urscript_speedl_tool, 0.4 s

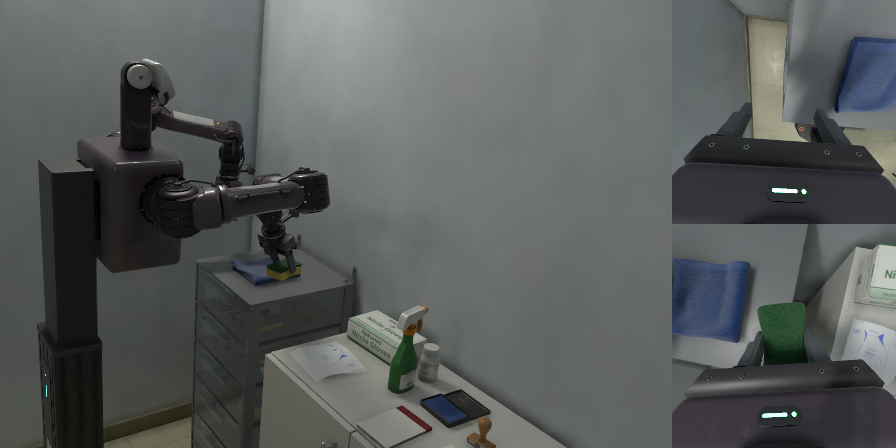R -87 730 1793, 26 91 33, 78 -1 -62, 53. L -312 683 2115, -1 100 -1, 59 0 -81, 90. Camera 916, 3 31 95, 100 -9 0

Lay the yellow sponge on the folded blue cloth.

speedl(in_tool([0.094, -0.211, 0.055, 0.14, 0.00, -0.31]), a=5) # right
rq_move(136) # right
speedl(in_tool([0.000, 0.000, 0.000, 0.00, 0.00, 0.00]), a=5) # left
rq_move(47) # left
